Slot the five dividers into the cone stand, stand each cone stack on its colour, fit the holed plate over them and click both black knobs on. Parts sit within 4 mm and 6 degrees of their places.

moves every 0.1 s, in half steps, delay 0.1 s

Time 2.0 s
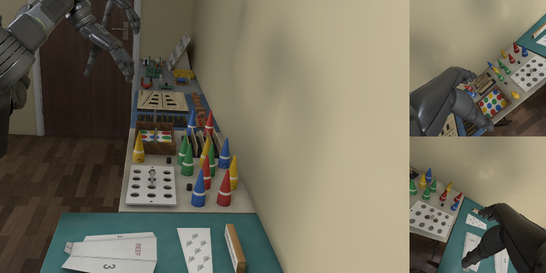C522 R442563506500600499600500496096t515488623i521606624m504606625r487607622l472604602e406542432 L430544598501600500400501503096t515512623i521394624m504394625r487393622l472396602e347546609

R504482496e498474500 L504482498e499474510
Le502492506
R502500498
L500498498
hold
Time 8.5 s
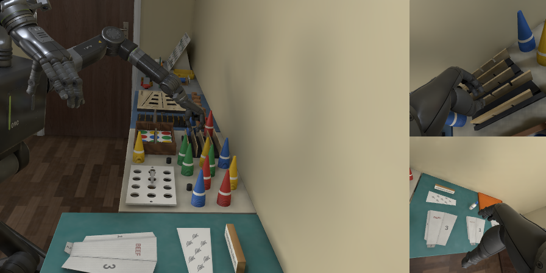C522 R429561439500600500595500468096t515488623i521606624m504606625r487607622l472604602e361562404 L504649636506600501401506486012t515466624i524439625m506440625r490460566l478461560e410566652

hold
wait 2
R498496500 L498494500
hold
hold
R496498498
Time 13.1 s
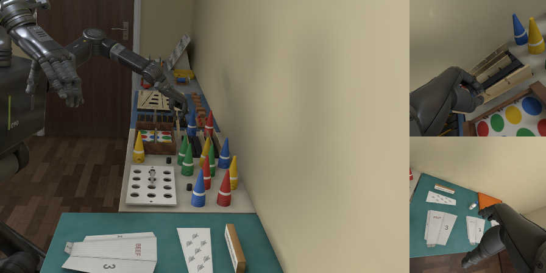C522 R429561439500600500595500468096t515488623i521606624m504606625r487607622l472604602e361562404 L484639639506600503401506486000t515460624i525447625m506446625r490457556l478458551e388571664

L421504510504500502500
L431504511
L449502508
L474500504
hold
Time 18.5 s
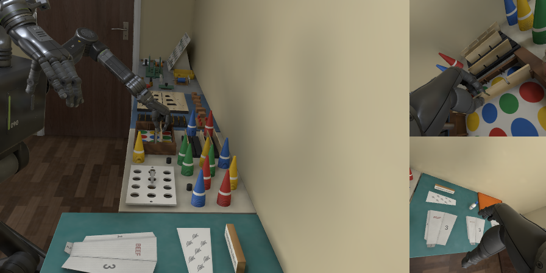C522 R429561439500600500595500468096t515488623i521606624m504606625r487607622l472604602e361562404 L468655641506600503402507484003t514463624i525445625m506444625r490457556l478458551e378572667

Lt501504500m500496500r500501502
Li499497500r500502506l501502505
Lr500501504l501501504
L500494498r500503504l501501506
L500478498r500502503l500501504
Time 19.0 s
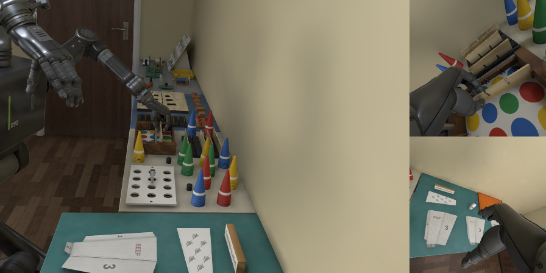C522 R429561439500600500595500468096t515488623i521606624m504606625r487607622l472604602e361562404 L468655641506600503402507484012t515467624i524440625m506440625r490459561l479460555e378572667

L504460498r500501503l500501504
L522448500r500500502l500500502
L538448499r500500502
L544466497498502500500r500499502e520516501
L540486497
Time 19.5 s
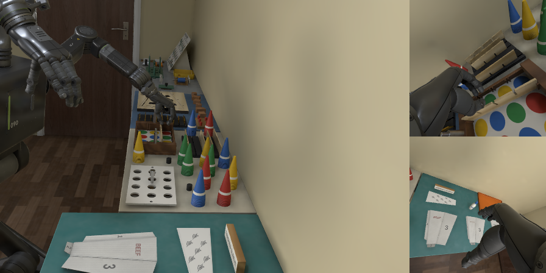C522 R429561439500600500595500468096t515488623i521606624m504606625r487607622l472604602e361562404 L473645641506600503401507484012t515467624i524440625m506440625r490461565l478461559e378570666

L536500499
L534502496
L536500497e521596510
L536498499e518656505
L540502503e523688490
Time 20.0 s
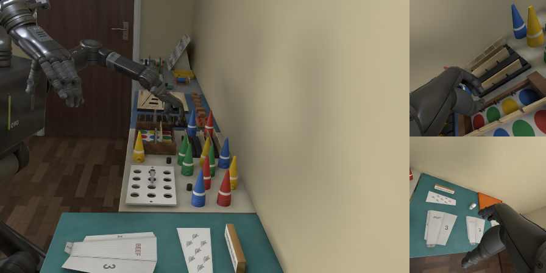C522 R429561439500600500595500468096t515488623i521606624m504606625r487607622l472604602e361562404 L483645640506600502401506485012t515467624i524440625m506440625r490460566l478461560e384592668

L546502499e542662469
L552504496e555616458
L559504494e561576456
L575504493
L593506495500502500500
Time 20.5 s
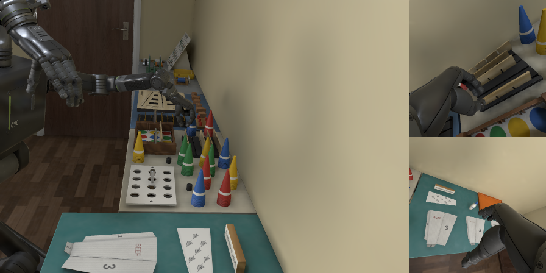C522 R429561439500600500595500468096t515488623i521606624m504606625r487607622l472604602e361562404 L497646640506600502401506485012t515467624i524440625m506440625r490460566l478461560e398620659

L605506494
L607508494
L601508495500500498500
L594506497500500498500
L574502497
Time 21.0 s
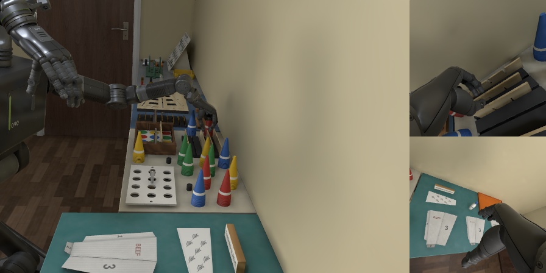C522 R429561439500600500595500468096t515488623i521606624m504606625r487607622l472604602e361562404 L521648639505600501401505486012t515467624i524440625m506440625r490460566l478461560e417623644

L554500498
L528500502
hold
hold
hold
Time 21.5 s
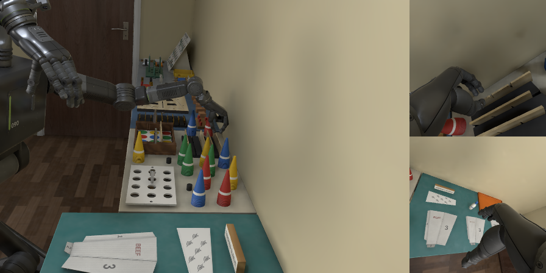C522 R429561439500600500595500468096t515488623i521606624m504606625r487607622l472604602e361562404 L530649638506600501401506486012t515467624i524440625m506440625r490460566l478461560e428620634

hold
hold
hold
L498498502
hold
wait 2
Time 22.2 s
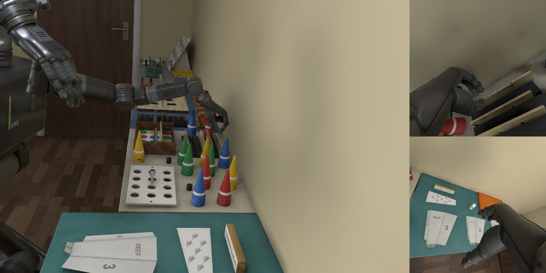C522 R429561439500600500595500468096t515488623i521606624m504606625r487607622l472604602e361562404 L530649639506600501401506486012t515467624i524440625m506440625r490460566l478461560e427620635

L496512500
L496528500
L496534500
L498530500
L498518500
hold
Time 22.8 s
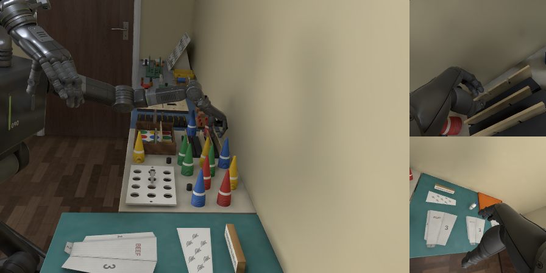C522 R429561439500600500595500468096t515488623i521606624m504606625r487607622l472604602e361562404 L530656639506600501401506486012t515467624i524440625m506440625r490460566l478461560e426623635

hold
Lt500497500i500502500m501502500
Lt500495500i500504500m501505500
Li500504500
Lt500495500i500504500m500505500
Lt500496500i500504500m500505500
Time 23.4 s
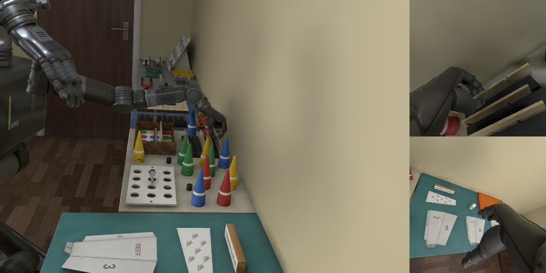C522 R429561439500600500595500468096t515488623i521606624m504606625r487607622l472604602e361562404 L530656639506600501401506486004t515462624i524443625m507444625r490460566l478461560e426623635

Lt500499500i500505500m500501500
Lt500498499i500502500m500501499
Lt501490497i499503499m499504498r500500499l500500499
Lt502481493i498506497m499508496r500500497l500500497
Lt502476491i498509496m499511495l501500497
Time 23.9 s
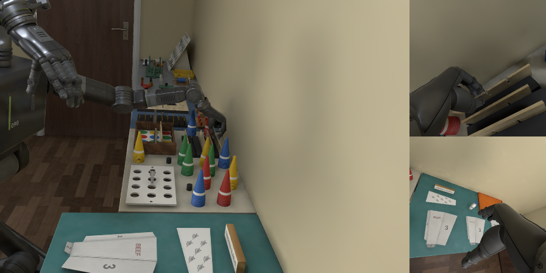C522 R429561439500600500595500468096t515488623i521606624m504606625r487607622l472604602e361562404 L530656639506600501401506486000t515461625i524446626m507446625r490460565l478461559e426623635

Lt502478491r500500497
Li498510495r500500497l501499498
Lm498511494l501500498
Li497510496r500500497l500500498
Lr500500497l500500498
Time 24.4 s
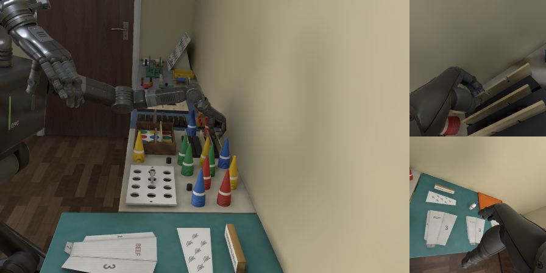C522 R429561439500600500595500468096t515488623i521606624m504606625r487607622l472604602e361562404 L530656639506600501401506486000t515459624i524446625m506446625r490460561l479460555e426623635

hold
Lr500499498l500499498
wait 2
Lr499499498l500499499e500490506
Le499482514
L498496500e497474520
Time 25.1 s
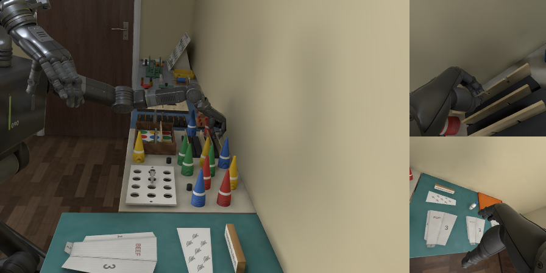C522 R429561439500600500595500468096t515488623i521606624m504606625r487607622l472604602e361562404 L530656639506600501401506486000t515459624i523446625m506446625r490459557l478459552e426621636

Lr500498499l500500499e497474520
Le499472518
Le499472516
Le499472514
L498496500e499474512
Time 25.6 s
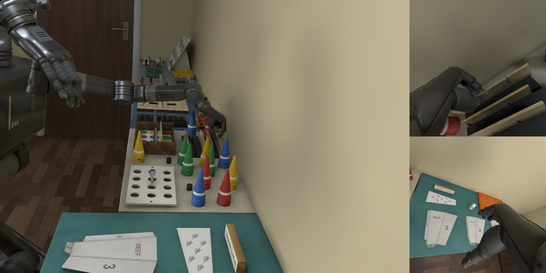C522 R429561439500600500595500468096t515488623i521606624m504606625r487607622l472604602e361562404 L530656639506600501401506486000t515459624i523446625m506446625r490457556l478458551e425616639

Le499482508
hold
hold
hold
L498474500
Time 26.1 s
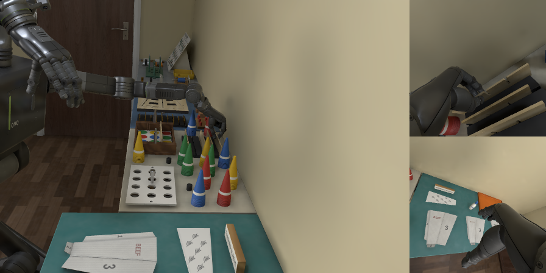C522 R429561439500600500595500468096t515488623i521606624m504606625r487607622l472604602e361562404 L530656639506600501401506486000t515459624i523446625m506446625r490457556l478458551e425612641

L496450500
L492426499
L480420499
L450428500
L418444500
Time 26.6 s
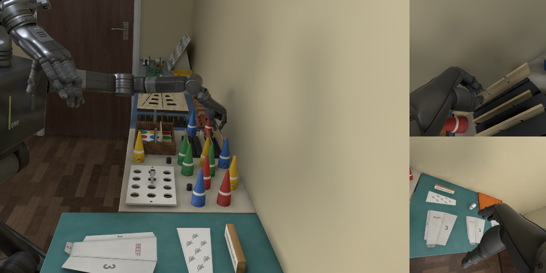C522 R429561439500600500595500468096t515488623i521606624m504606625r487607622l472604602e361562404 L528643639506600501401506486000t515459624i523446625m506446625r490457556l478458551e422607646

L394458502502500502500
L388464502
L386468500502500502500
L386468500
L386468500502502502500
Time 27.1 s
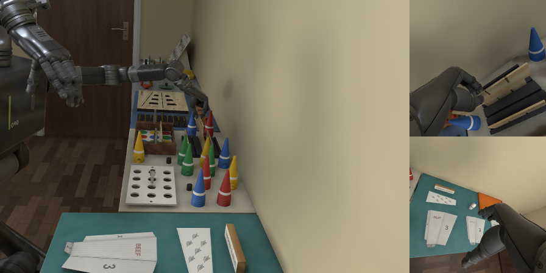C522 R429561439500600500595500468096t515488623i521606624m504606625r487607622l472604602e361562404 L502633639506600503401506486000t515459624i523446625m506446625r490457556l478458551e400601662

L386466500
L384466500502500502500
L384468500
L384468500502500502500e391436516
L390472500t502480491i498511495m500510495e391442506
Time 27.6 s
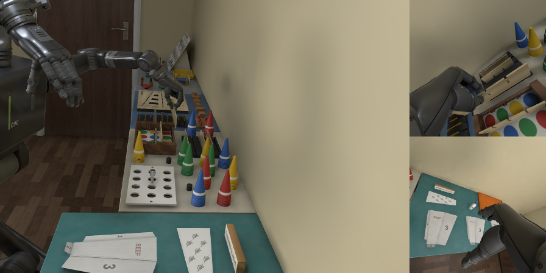C522 R429561439500600500595500468096t515488623i521606624m504606625r487607622l472604602e361562404 L477626640506600505401506486000t515459624i523446625m506446625r490457556l478458551e380589669

L398488499e396450499
L414510500500500502500
L446550500
L478580500
L498582498
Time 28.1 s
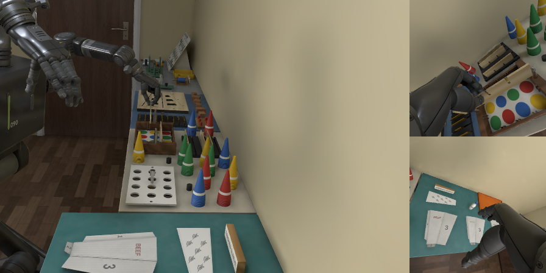C522 R428561439500600500595500468096t515488623i521606624m504606625r487607622l472604602e361562404 L454629640505600506401506486000t515460624i523446625m507446625r490457556l478458551e357577669

L502562498
L502534498
hold
hold
hold
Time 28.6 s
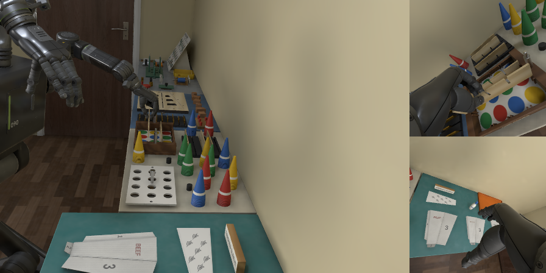C522 R429561439500600500595500468096t515488623i521606624m504606625r487607622l472604602e361562404 L454640639505600506401506486000t515460624i523446625m507446625r490457556l478458551e359577669

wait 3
L502498498
hold
hold
L502498500
hold
hold
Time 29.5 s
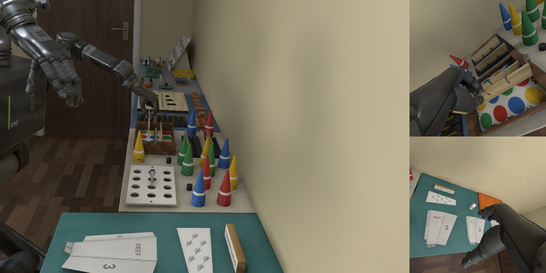C522 R429561439500600500595500468096t515488623i521606624m504606625r487607622l472604602e361562404 L455640639505600506401506486000t515460624i523446625m507446625r490457556l478458551e359577669

L502512498504500498500
L504522498
L504522498504500498500
hold
L498504500
